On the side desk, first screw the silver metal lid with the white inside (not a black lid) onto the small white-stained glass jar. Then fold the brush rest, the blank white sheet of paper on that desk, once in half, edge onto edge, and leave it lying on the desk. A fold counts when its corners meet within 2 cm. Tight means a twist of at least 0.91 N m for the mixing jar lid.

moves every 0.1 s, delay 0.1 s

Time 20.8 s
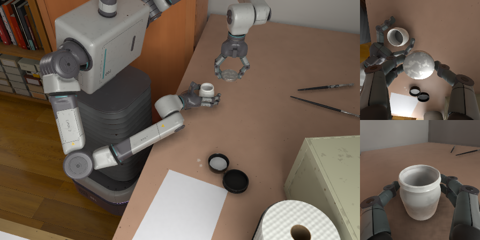C546 R536715502575522562564499423077t500450646i512542646m488546647e415723416 L551678487499600500599501488055t500535645i512464646m488462646e540612581

R495489501t500504500i500495500m500495500 L498497501
Rt500504500i500495500m500495500
R498496501t500504500i500495500m500495500
Rt500505500i500495500m500495500
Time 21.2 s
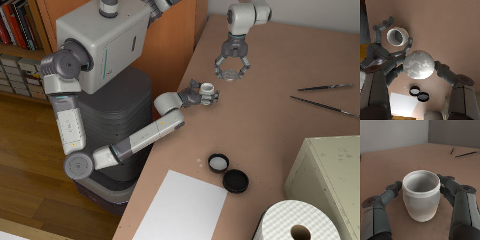C546 R535712502575522562564499423067t500455646i512537647m488540647e416722416 L551678487499600500599501488055t500535645i512464646m488462646e540612581

Rt500505500i500495500m500495500
Rt500505500i500495500m500495500
R499498501t500505500i500495500m500495500
Rt500505500i500495500m500495500
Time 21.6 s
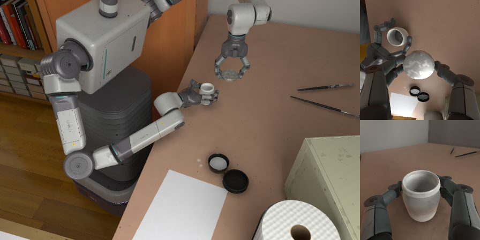C546 R535712502575522562564499423056t500460646i512532647m488535647e416722416 L551678487499600500599501488055t500535645i512464646m488462646e540612581

Rt500505500i500495500m500495500
R499499500t500505500i500495500m500495500
Rt500505500i500495500m500495500
Rt500505500i500495500m500494500
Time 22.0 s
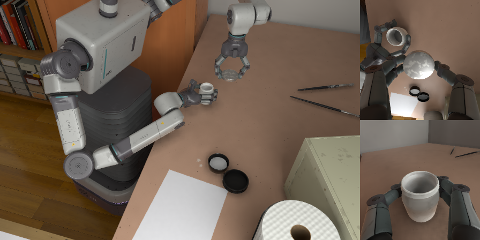C546 R535712502575522562564499423043t500467646i512525647m488529647e416722416 L551678487499600500599501488055t500535645i512464646m488462646e540612581

Rt500501500i500507500m500503500
Rt500493500i500514500m500510499
Rt500485500i500520500m500518499
Rt500481499i500520500m500520499
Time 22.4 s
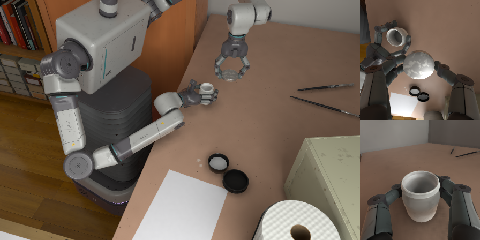C546 R535712502575522562564499423051t500465646i512532647m488534647e416722416 L551678487499600500599501488055t500535645i512464646m488462646e540612581

Rt500487500m500513500
Rt500494500m500506500
Rt500499500m500501500
hold
hold
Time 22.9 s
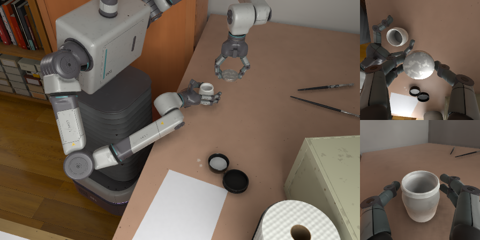C546 R535712502575522562564499423082t500450646i512549647m488549647e416722416 L551678487499600500599501488055t500535645i512464646m488462646e540612581

hold
Re503494495
R499498501e508483484
R499498501e512472475
Re514468474 L499499500
Re514468476
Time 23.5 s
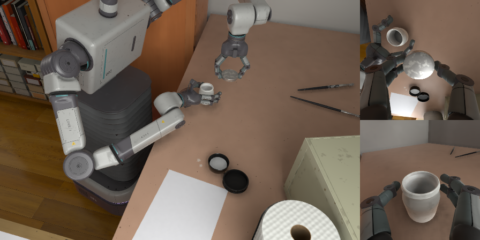C546 R535712502575522562564499423082t500450645i512549647m488549647e418716411 L551678488499600500599501488055t500535645i512464646m488462646e540612581

Re514468479
Re514468482
Re513469485
Re513470487
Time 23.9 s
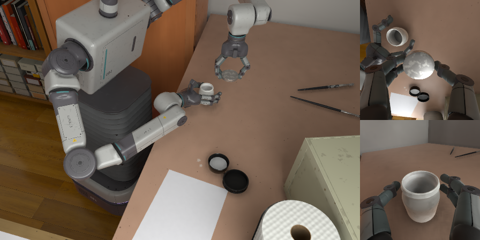C546 R535712502576522562563499423082t500450645i512549647m488549647e423704402 L551678487499600500599501488055t500535645i512464646m488462646e540612581

Re513471488
Re512475491
R499499501
hold
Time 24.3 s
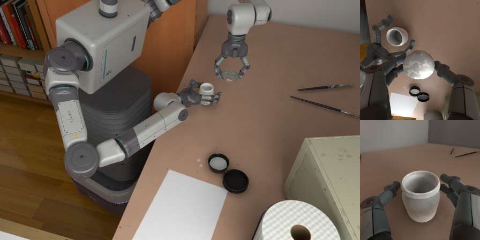C546 R535712502576522562563499423082t500450645i512549647m488549647e427693397 L551678487499600500599501488055t500535645i512464646m488462646e540612581

hold
hold
R501501503t500505500i500496500m500495500
R504504505t500506500
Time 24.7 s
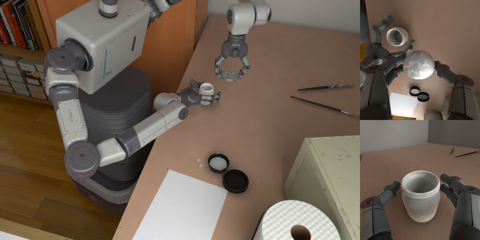C546 R535712502575522562563499423081t500451645i512549647m488548647e428693398 L551678487499600500599501488055t500535645i512464646m488462646e540612581

R508509507i500495500m500495500
R510511509i500495500m500495500
R509510508i500495500m500495500
R506506506t500501500i500495500m500495500
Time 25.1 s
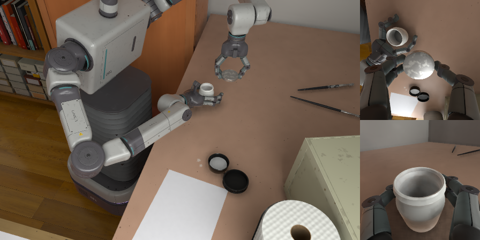C546 R539717505575522562564500423070t500455645i512543647m488542647e431696401 L551678487499600500599501488055t500535645i512464646m488462646e540612581

Rt500504500i500495500m500495500
R500499501t500505500i500495500m500495500
Rt500505500i500495500m500495500
Rt500505500i500495500m500495500
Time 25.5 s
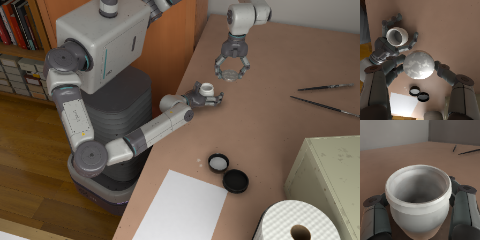C546 R540717506575522562564499423061t500459645i512538647m488537647e432697401 L551678487499600500599501488055t500535645i512464646m488462646e540612581

R499499501t500505500i500495500m500495500
Rt500505500i500495500m500495500
Rt500505500i500495500m500495500
Rt500505500i500495500m500495500
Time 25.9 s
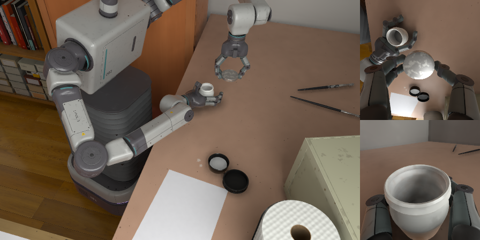C546 R540718506575522562564499423051t500465646i512533647m488532647e432697401 L551678487499600500599501488055t500535645i512464646m488462646e540612581

Rt500505500i500494500m500495500
R499499501500500501500t500505500i500494500m500495500
Rt500505500i500494500m500495500
Rt500505500i500494500m500495500
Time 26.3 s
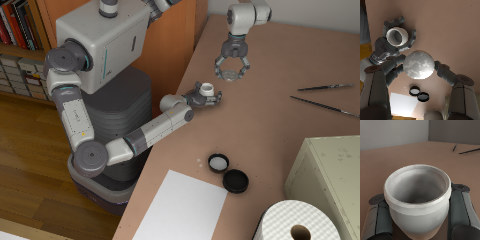C546 R540718506575523562563500423037t500471646i512525647m488526647e433696401 L551678487499600500599501488055t500535645i512464646m488462646e540612581

Rt500505500i500494500m500495500
Rt500505500i500494500m500495500
Rt500505500i500494500m500495500
Rt500505500i500494500m500495500
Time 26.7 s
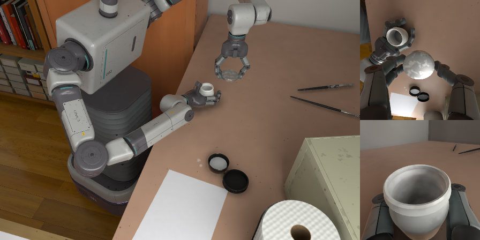C546 R540718506575523562563500423027t500476646i512519647m488521647e433696401 L551678487499600500599501488055t500535645i512464646m488462646e540612581

Rt500505500i500494500m500495500
Rt500505500i500494500m500495500
Rt500505500i500499500m500495500
Rt500499500m500495500
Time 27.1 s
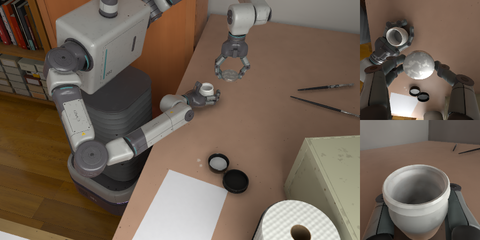C546 R540718506575523562564500423015t500482646i512513647m488515647e433696401 L551678487499600500599501488055t500535645i512464646m488462646e540612581

Rm500495500
Rm500495500
R498497501m500495500
R498493501m500495500
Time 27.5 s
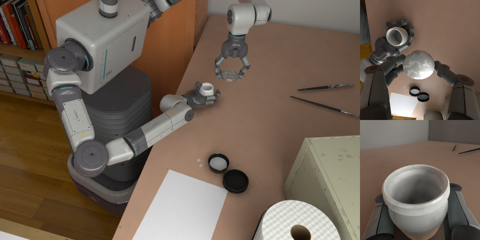C546 R540718506575523562564500423015t500480646i512515647m488510647e433696401 L551678487499600500599501488055t500535645i512464646m488462646e540612581

R499488500t500513495i500490496m500492496
R499479497500501499500t500525488i500481491m500484491
R498472492t500532482i500475487m500478487
R498469484500502500500t500524486i500482491
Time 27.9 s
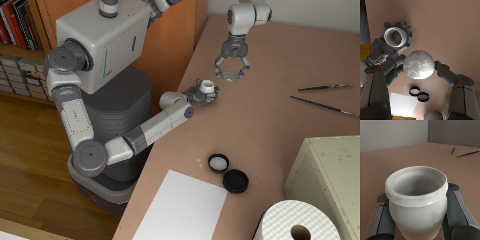C546 R540712505576522561563500422000t500490641i512505642m488503643e432695401 L551678487499600500599501488055t500535645i512464646m488462646e540612581

R499470474501504499500t500521489i500490496m500485493
R499480467501506499500i500493498m500487494e483485487
R501490463501507498500e481490489
R506496467501507498500e485497494
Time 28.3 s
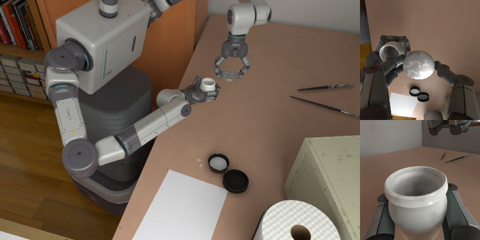C546 R540702493580521556558500418000t500491641i512501641m488500641e427689396 L551678487499600500599501488055t500535645i512464646m488462646e540612581

R509502475501507498500e491504499
R510502486501505499500e499507503
R508501496e504507504
R505499501500501500500e505504504
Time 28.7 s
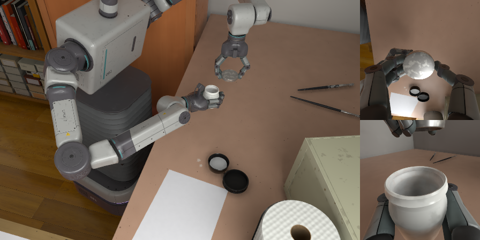C546 R544703484584518550551500414000t500491641i512502641m488500641e422690394 L551678487499600500599501488055t500535645i512464646m488462646e540612581

Re504501502
hold
hold
hold
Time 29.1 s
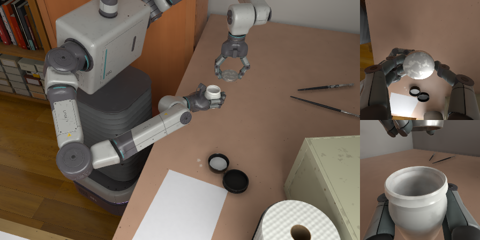C546 R545703484585518550551500414000t500491641i512502641m488500641e423692395 L551678487499600500599501488055t500535645i512464646m488462646e540612581

hold
R499499502
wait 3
R499498502500500499500 L495501499
R500497502501500497500 L491505496
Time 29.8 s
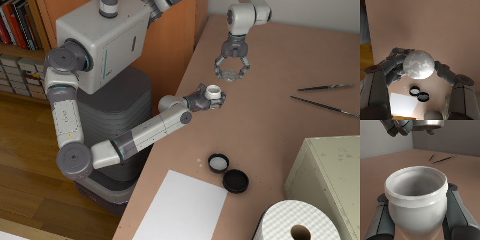C546 R545703484585518550551500414000t500491641i512502641m488500641e423692396 L551678487499600500599501488055t500535645i512464646m488462646e540612581

R500497502502500496500 L484510492
R500498501502500497500 L478514490
R499498501501500498500 L475514488500500499500
L477511489
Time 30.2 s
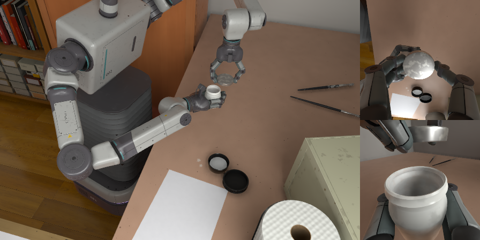C546 R546703484585514550551500414000t500491641i512502641m488500641e423694396 L546682484499600500599501488055t500535645i512464646m488462646e540613578

L480507490
L484504493500500500500
Ri500491497m500488495 L489503495
L493505497
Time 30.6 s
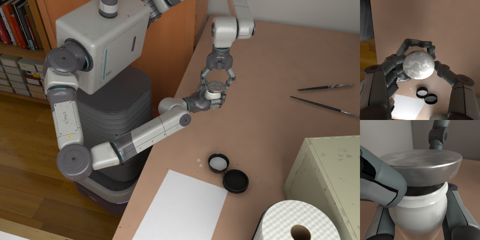C546 R546703484586513550551499414000t500491641i512502641m488500641e422695397 L538686480500600500599500488055t500535645i512464646m488462646e539612573

L497506499
L499506501
L500506502
L499506502
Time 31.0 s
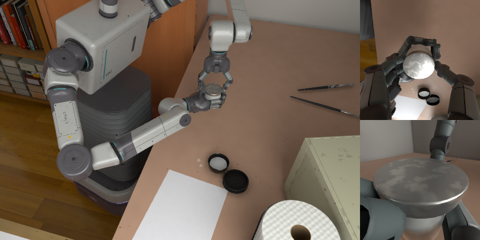C546 R546703484586513550551499414000t500491641i512502641m488500642e422695397 L536689479500600500599500488055t500535645i512464646m488462646e540613572

L499505501
L499503501
hold
hold
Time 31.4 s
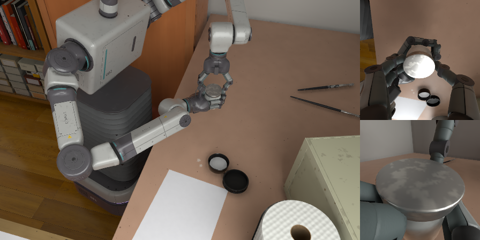C546 R546703484586512550551499414000t500491641i512502641m488500642e422695397 L536690479500600500599500488055t500535645i512464646m488463647e540613572

L500502501500503500500t500468489i500526494m500526493
L500503501500508500500t500466488i500528493m500528492e501502497
L500503501500516500500t500466488m500529492
L500503501500523500500
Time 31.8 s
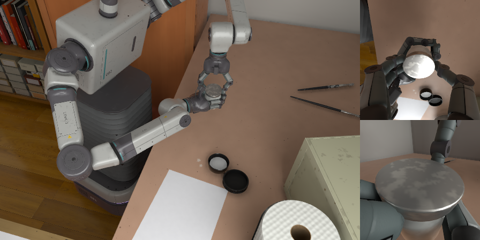C546 R546703484586512550551499414000t500491641i512502641m488500642e422695397 L536690479501600500598499481054t500535645i512464646m488463646e540613572

R499497502499500501500 L500503501500530501500
L500503500500535500500
L500503500500537500500
R498496502 L500502500500537500500
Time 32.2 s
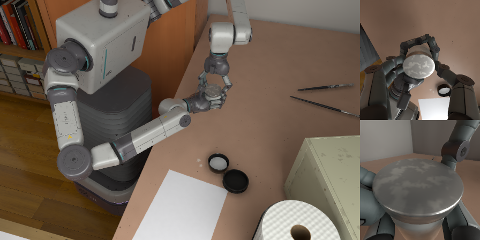C546 R546703484586512550550499414000t500491641i512502641m488501642e422696397 L536690479500600500582500442054t500535645i512464646m488463646e542616572

L500502500500538500500e505510497
L500503499499539500500
L500503499499539500500
L500503500500538500500
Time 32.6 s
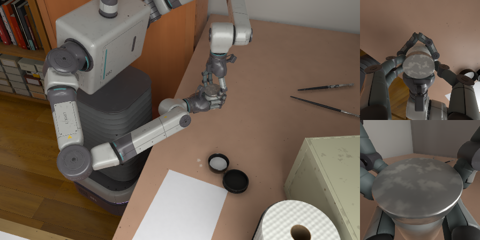C546 R546703484586512550550499414000t500491641i512502641m488500642e422696397 L536690478500600500542500409054t500535645i512464646m488463646e543619572

L500501500500538500500e503507496
L499501499500536500500
L499501500500530499500
L499502500500523499500
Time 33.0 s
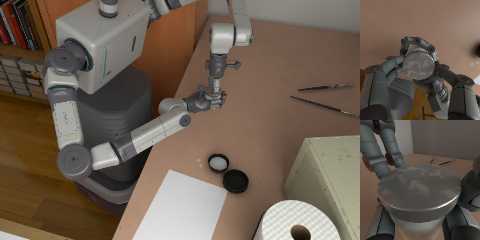C546 R546703484586512550551499414000t500491641i512502641m488501642e422695397 L536690478500600500493500400054t500534645i512464646m488462646e545622571

L500501500500518500500
L499501500500516500500
L499501500499515500500
L499501500499515500500
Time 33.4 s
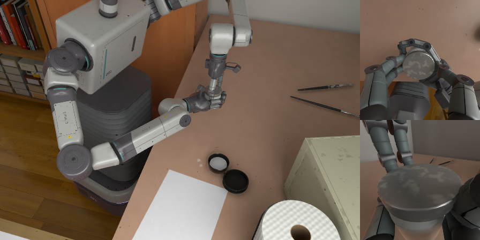C546 R546703484586512550551499414000t500491641i512502641m488501642e422695397 L536690478500600500468500405054t500534645i512464646m488462646e546624571

L500501501500514500500
L500501501500511500500
L499501500500508500500
L499501500500506500500
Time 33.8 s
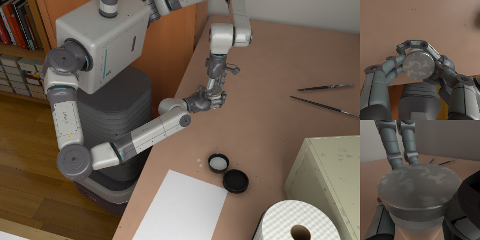C546 R546703484586512550551499414000t500491641i512502641m488500642e422695397 L536690478500600500452500412054t500534645i512464646m488463646e546625571

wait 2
Lt500474493i500522496m500523495
Lt500491498i500508499m500508499
Lt500501500i500499500m500499500
Li500499500m500499500
Lt500502500i500499500m500499500
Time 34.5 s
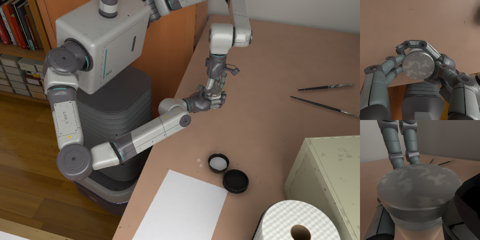C546 R546703484586512550551499414000t500491641i512502641m488500642e422695397 L536690478500600500449500414058t500536645i512462646m488460646e546625571

L500501501t500502500i500499500m500499500
Lt500508500i500496500m500496500
Lt500510501i500494500m500494501
Lt500511501i500496500
Lt500511501m500499500
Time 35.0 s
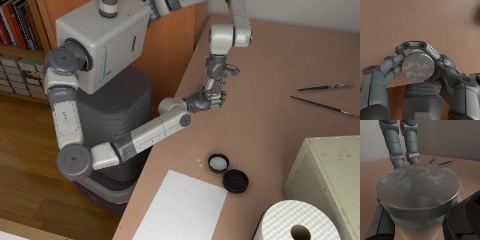C546 R546703484586512550551500414000t500491641i512502641m488500642e422695397 L536691478500600500449500414066t500539645i512457647m488455647e546625571

Lt500510501m500502500
Lt500510500
Rt500522488i500490496m500488495 Lt500510500
Lt500510500
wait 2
L499500500500496499500t500510500
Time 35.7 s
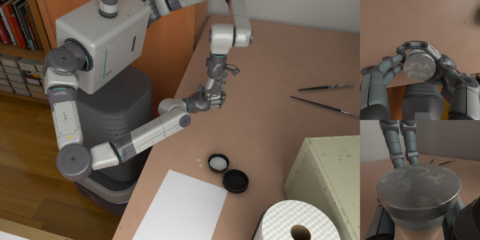C546 R546703484586512550551500414000t500491641i512502641m488501642e422695397 L536691478500600500449500414071t500544645i512456646m488456647e546626571

L499500500500491499500
R500498502 L499500500500483500500
L499500500500475500500t500510500e497494497
L499500500500467500500
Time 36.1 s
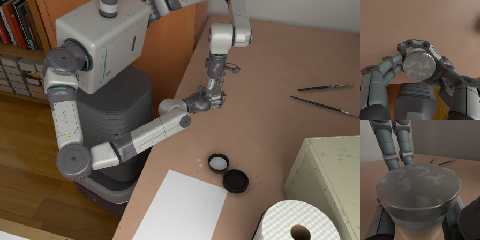C546 R546703484585512551551500414000t500491641i512502641m488501642e422694396 L536691478500600500468500405073t500546645i512456646m488456647e546624572

L498499501500463499500
L499498501500460500500t500497500
L499497502500461500500t500493500
L500498502500461500500t500492500e496493497
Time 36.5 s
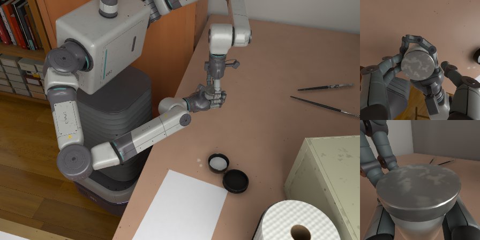C546 R546703484586513550551499414000t500491641i512502641m488501642e422695397 L536691478500600500515500401078t500552645i512456646m488456647e545622571

L499498501500461500500
L499498501500460500500
L499498501500461500500
L499498502500465500500e495492496
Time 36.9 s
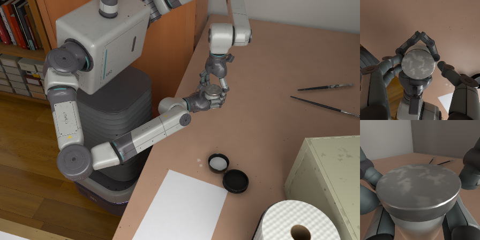C546 R546703484586513550551499414000t500491641i512502641m488501642e422695397 L536691478500600500565500424072t500545645i512456646m488456647e543619571

L498498502500470500500
L499498502500478500500
L499498501500486500500
hold
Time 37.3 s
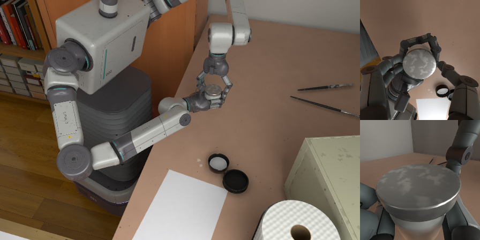C546 R546703484586513550551499414000t500491641i512502641m488501642e422695397 L536690478500600500589500454072t500545645i512456646m488456647e541615571

L499499501500498500500
L499499501
hold
Lt500498500i500503500m500502500
Lt500495500i500505500m500505500
